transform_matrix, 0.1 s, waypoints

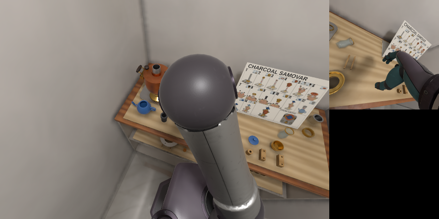R 448 88 206, 0 0 -100, 94 -33 0, 74, tips 15 2 125, 24 91 126, 7 91 125, -10 40 66, -22 39 60. Base. Camera 4 180 857, 48 18 -86, 35 -94 0
matrix: 0.333 0.943 0.002 0.448 0.943 -0.333 -0.005 0.088 -0.004 0.003 -1.000 0.206; gripper: 0.074; thumb: 0.015 0.002 0.125; index: 0.024 0.091 0.126; middle: 0.007 0.091 0.125; ring: -0.010 0.040 0.066; little: -0.022 0.039 0.060
base: 0.000 0.000 0.000

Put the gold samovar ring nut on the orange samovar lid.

matrix: 0.326 0.945 0.002 0.449 0.945 -0.326 -0.002 0.062 -0.001 0.002 -1.000 0.198; index: 0.024 0.092 0.125; middle: 0.006 0.091 0.125; ring: -0.010 0.040 0.065; little: -0.021 0.039 0.060
